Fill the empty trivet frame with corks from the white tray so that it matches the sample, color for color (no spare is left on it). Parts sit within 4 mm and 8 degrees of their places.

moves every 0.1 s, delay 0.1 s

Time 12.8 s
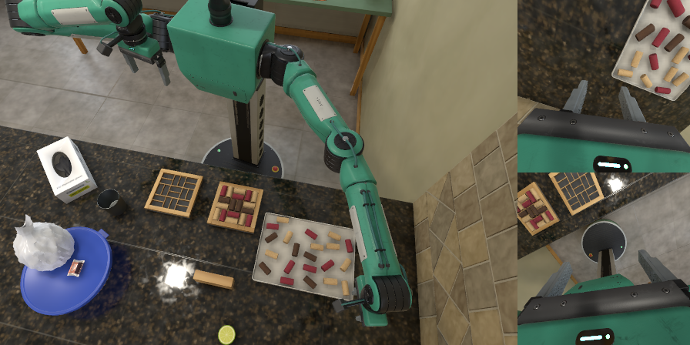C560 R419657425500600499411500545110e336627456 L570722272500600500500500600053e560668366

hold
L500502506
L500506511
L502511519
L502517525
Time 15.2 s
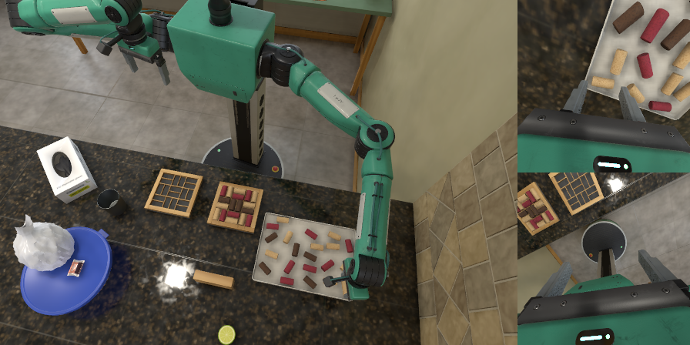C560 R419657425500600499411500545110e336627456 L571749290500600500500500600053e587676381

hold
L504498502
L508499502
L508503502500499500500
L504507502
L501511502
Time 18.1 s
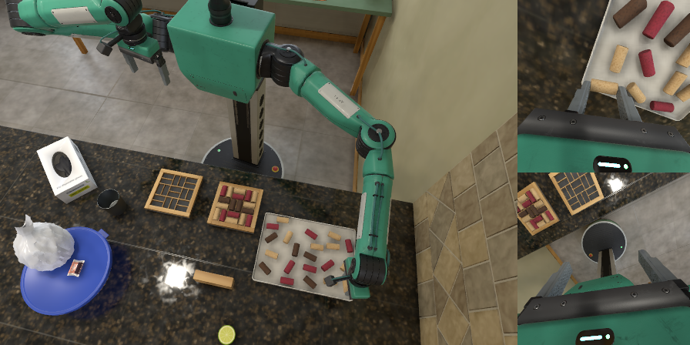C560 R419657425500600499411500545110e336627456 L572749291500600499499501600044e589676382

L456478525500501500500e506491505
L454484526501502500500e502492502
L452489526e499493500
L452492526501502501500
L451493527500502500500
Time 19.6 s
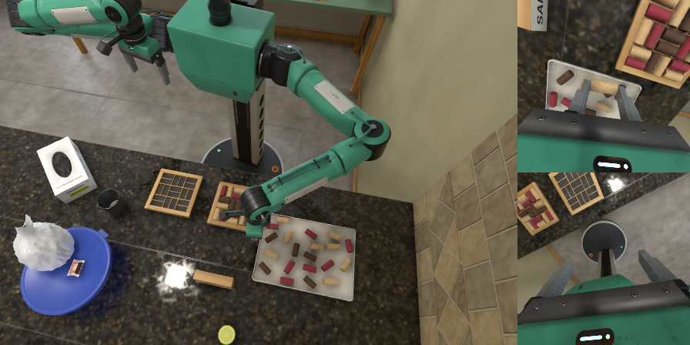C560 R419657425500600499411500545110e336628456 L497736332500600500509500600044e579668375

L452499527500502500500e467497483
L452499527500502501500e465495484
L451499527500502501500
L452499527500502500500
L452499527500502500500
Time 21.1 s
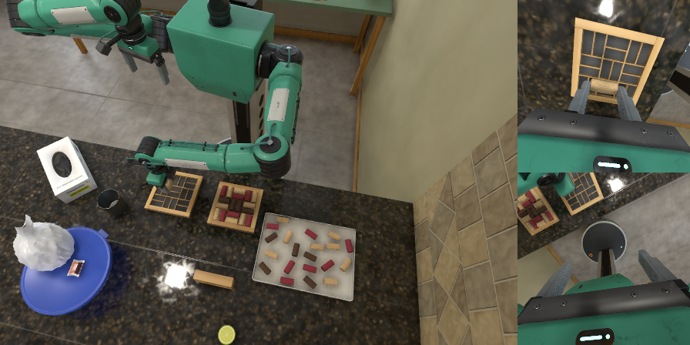C560 R419657425500600499411500545110e336628456 L418739375501600500520500598044e509669362

L470515517e468511508
L480516511e479511506
L492515506
L499510502
hold
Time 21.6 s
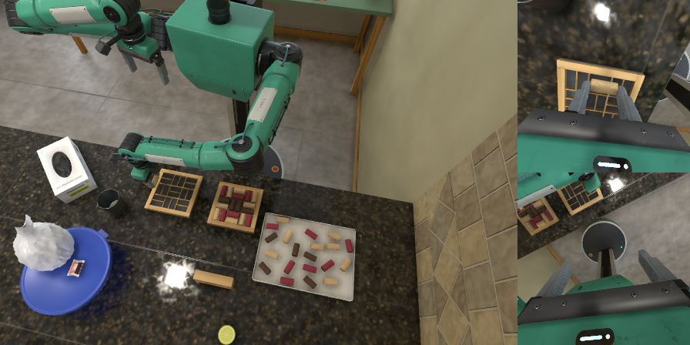C560 R418657425500600499411500545110e335627456 L404747383501600500521500598044e493673365

L502500500
hold
L501499501
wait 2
L502500500
L503500500
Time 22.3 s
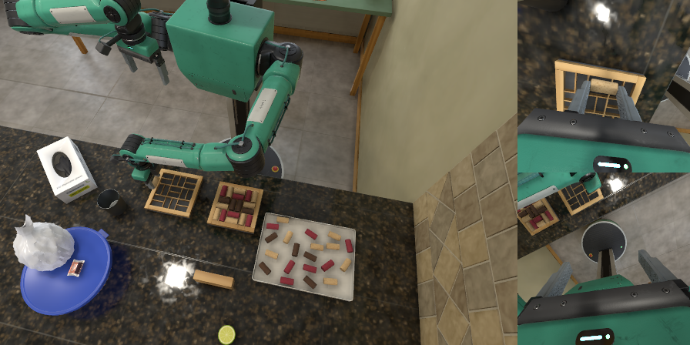C560 R419657425500600499411500545110e335627456 L404748383500600500521500598044e493674365

hold
hold
hold
L504499497
L507500495
L506504496
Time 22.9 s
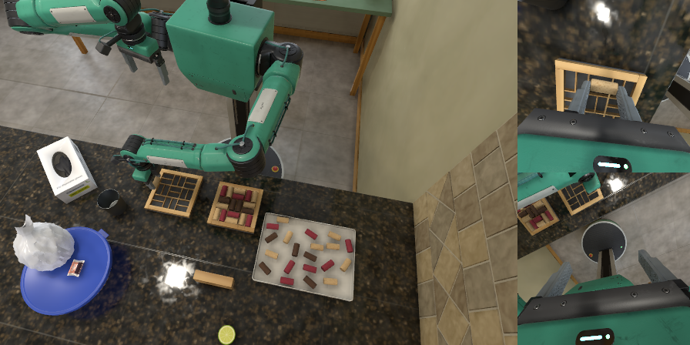C560 R419657425500600499411500545110e335627456 L404749383500600500521500598044e494675365

L503509499
L501512500
L501512501
L501512501
L501510500
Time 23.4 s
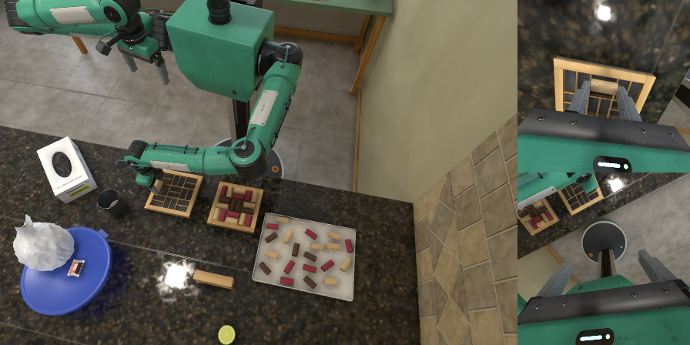C560 R419657425500600499411500545110e335627456 L406754381500600500521500598044e495678365

L501506500
L501503501500500500510
L501501501500500500509
hold
hold
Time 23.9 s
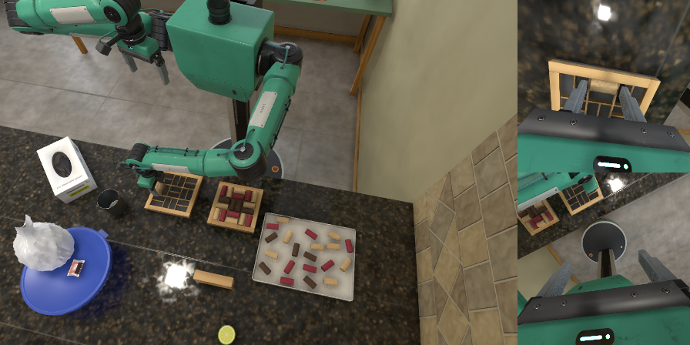C560 R419657425500600499411500545110e335627456 L406757381500600500521500598053e495680365

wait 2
L501492501
L503484501500501500500
L512476498500503500500e511486496
L522471494500506500500e522481492
L536473489500511500500e535484491
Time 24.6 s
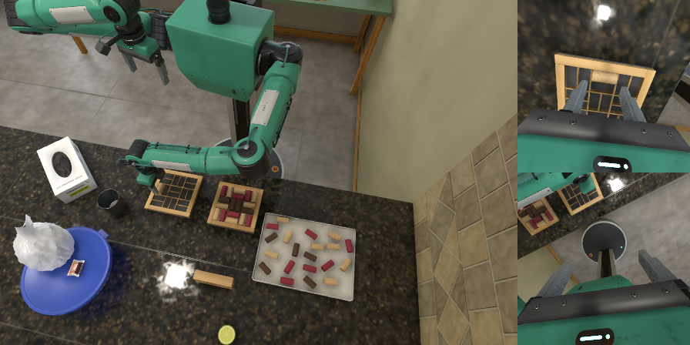C560 R418657425500600499411501545110e335626456 L409750380500600500524500597053e497676364

L547480485500517500500e546487491
Re500501499 L552486483500520500500
L553490483500521499500
L553492483499521499500
L553496484500521499500
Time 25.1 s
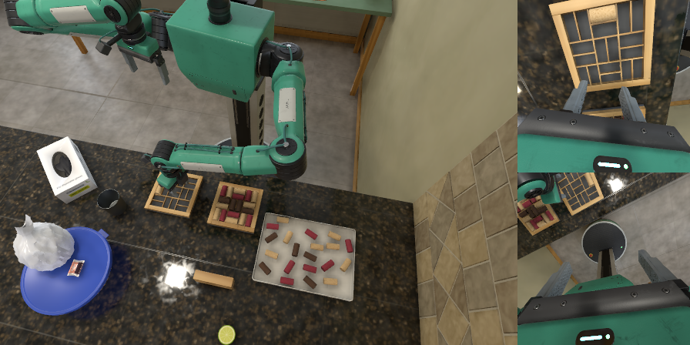C560 R419657425500600499411500545110e335626456 L434741371500600500555500583053e522668360

L553496483500521500500
L553498483500521500500
L553499483499521499500
L553499483499521499500e549498514
L552500483500521499500e546497516
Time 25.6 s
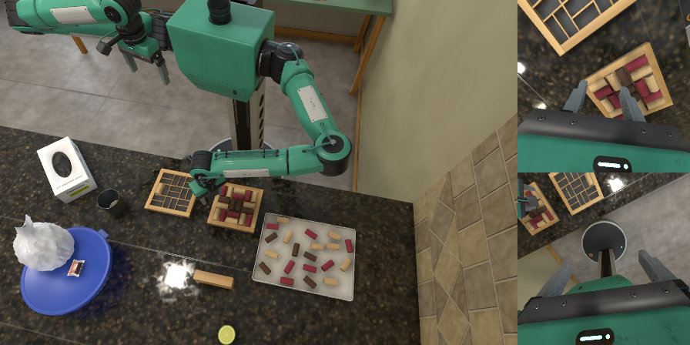C560 R419657425500600499411500545110e335627456 L463740361499600499584501555053e552669363

L552501484500521499500
L552502483499522499500
L552503483499522499500
L552505484500521499500
L552507484500520499500e535502524
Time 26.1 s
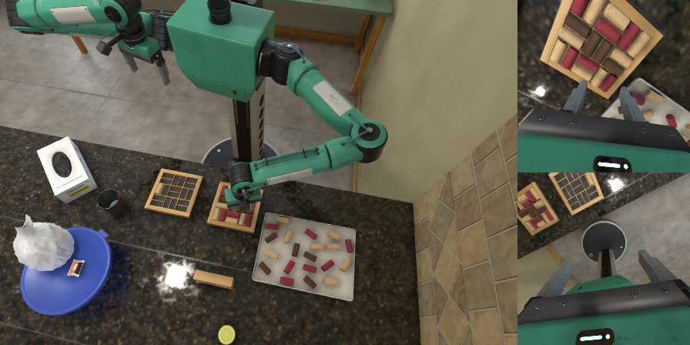C560 R419657425500600499411500545110e335627456 L492742352499600500599501517053e578669375

L548511484499519499500
L543515486499516499500
L532519490500510499500
L519520494500505499500
L509517498
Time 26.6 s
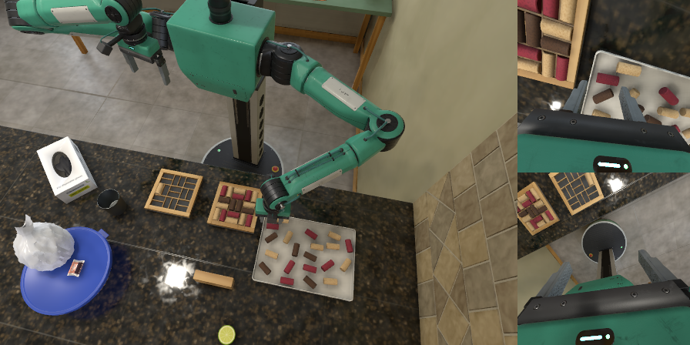C560 R419657425500600499411500545110e335626456 L515750344500600500599500489053e594672386

L502511501
L499504501
L499500501
hold
hold
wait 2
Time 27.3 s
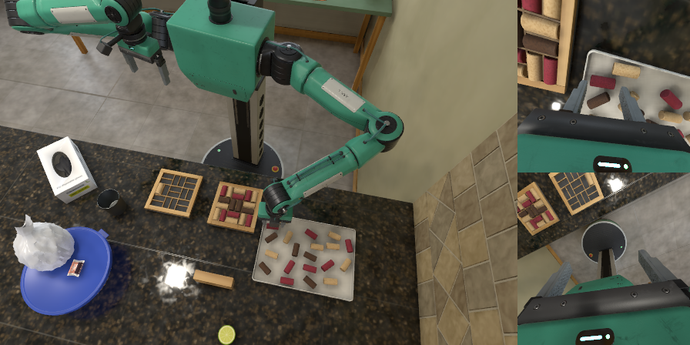C560 R419657425500600499411500545110e335626456 L516755344500600500599500488053e594674387

L498499502
hold
hold
hold
L500502501
L500507501
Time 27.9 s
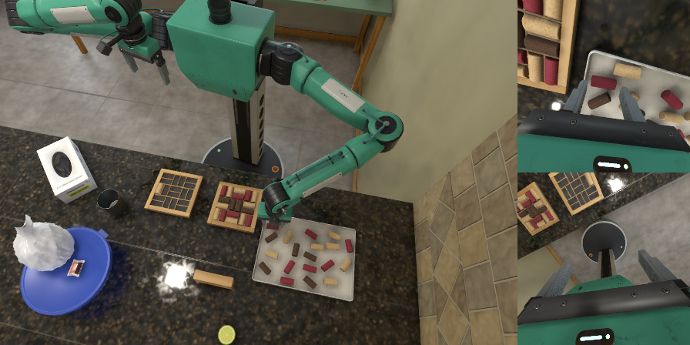C560 R419657425500600499411500545110e335626456 L516755344500600500599500488053e594674386

L500509501
L500509501
L499506501
L499503502
hold
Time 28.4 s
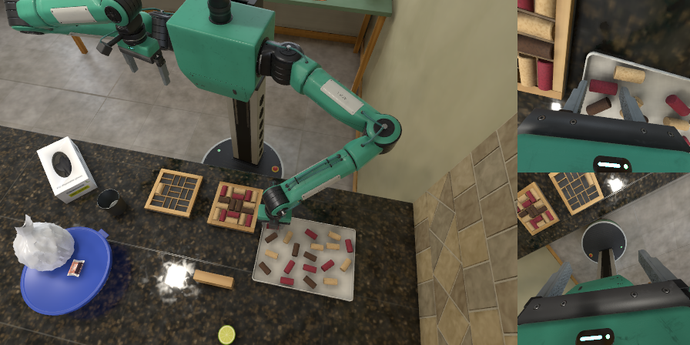C560 R419657425500600499411500545110e335626456 L516759344500600500599500488053e593676386

hold
L500499501499500500486
hold
hold
hold
